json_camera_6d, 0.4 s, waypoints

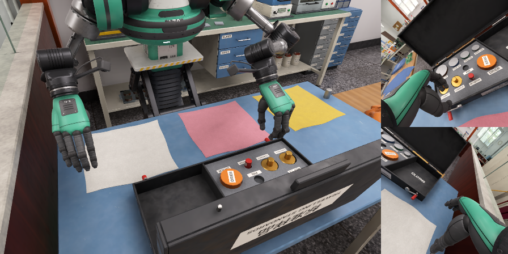R -254 53 613, 0 79 61, 41 56 -72, 96, tips 15 -12 123, 21 106 124, 4 106 125, -13 107 122, -28 104 102. L 223 10 705, -1 80 60, -48 -53 70, 29, tips 15 -25 124, 24 -69 125, 7 -69 125, -10 -41 66, -21 -39 58. Base. Camera 546, 1 -79 -61
{"right": {"position": [-0.254, 0.053, 0.613], "rotation": [0.914, -0.248, 0.320, 0.405, 0.561, -0.722], "gripper": 0.096, "thumb": [0.015, -0.012, 0.123], "index": [0.021, 0.106, 0.124], "middle": [0.004, 0.106, 0.125], "ring": [-0.013, 0.107, 0.122], "little": [-0.028, 0.104, 0.102]}, "left": {"position": [0.223, 0.010, 0.705], "rotation": [-0.879, 0.279, -0.388, -0.477, -0.526, 0.704], "gripper": 0.029, "thumb": [0.015, -0.025, 0.124], "index": [0.024, -0.069, 0.125], "middle": [0.007, -0.069, 0.125], "ring": [-0.010, -0.041, 0.066], "little": [-0.021, -0.039, 0.058]}, "base": [0.000, 0.000, 0.000]}

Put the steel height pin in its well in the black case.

{"right": {"position": [-0.254, 0.053, 0.613], "rotation": [0.914, -0.247, 0.321, 0.405, 0.560, -0.722], "gripper": 0.096, "thumb": [0.015, -0.012, 0.123], "index": [0.021, 0.106, 0.124], "middle": [0.004, 0.106, 0.125], "ring": [-0.013, 0.107, 0.122], "little": [-0.028, 0.104, 0.102]}, "left": {"position": [0.328, -0.060, 0.789], "rotation": [-0.676, 0.440, -0.591, -0.737, -0.409, 0.539], "gripper": 0.032, "thumb": [0.015, -0.023, 0.124], "index": [0.024, -0.071, 0.125], "middle": [0.007, -0.071, 0.125], "ring": [-0.010, -0.040, 0.066], "little": [-0.021, -0.039, 0.059]}, "base": [0.000, 0.000, 0.000]}
